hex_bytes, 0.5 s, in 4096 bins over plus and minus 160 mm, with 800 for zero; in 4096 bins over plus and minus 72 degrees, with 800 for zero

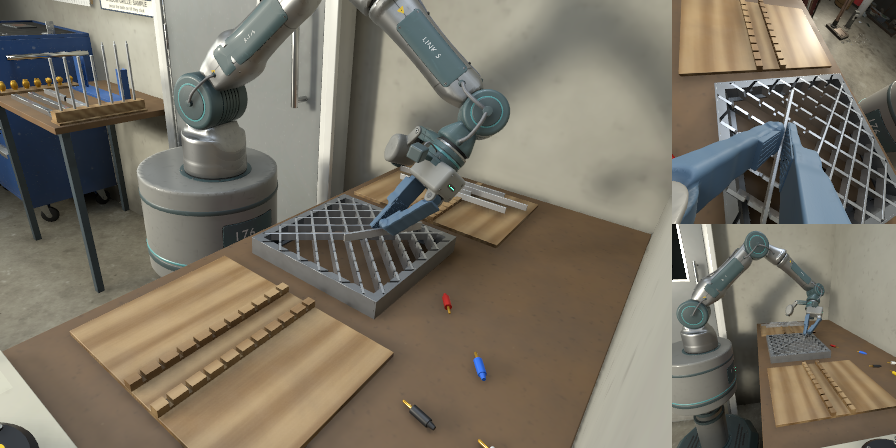R 102 369 688, -61 76 -21, -38 -5 93, 2. Base. Camera 1273, 3 47 88, 100 -6 0

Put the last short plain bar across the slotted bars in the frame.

8FD5CDA466DF7E8943FFF800800800
